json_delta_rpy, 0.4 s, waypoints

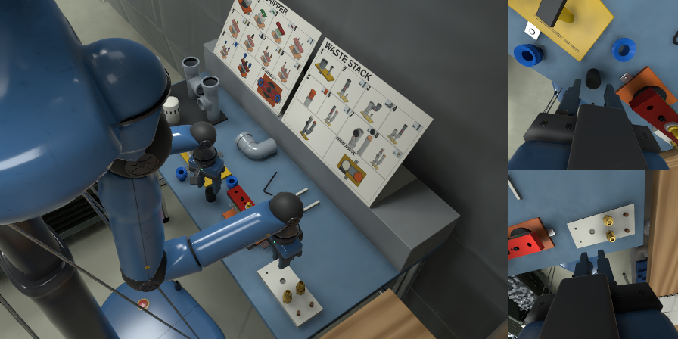R 329 -313 152, 0 1 -100, -25 -97 -1, 19. L 387 49 68, 0 0 -100, 34 -94 0, 46. Base. Camera -120 -689 1204, 44 47 -77, 72 -69 0

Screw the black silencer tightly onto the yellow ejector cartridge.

{"right": {"position": {"x": -20.5, "y": -53.1, "z": -4.5}, "rotation": {"roll": -0.4, "pitch": 0.2, "yaw": 4.7}}, "left": {"position": {"x": -0.2, "y": 0.2, "z": -0.5}}}
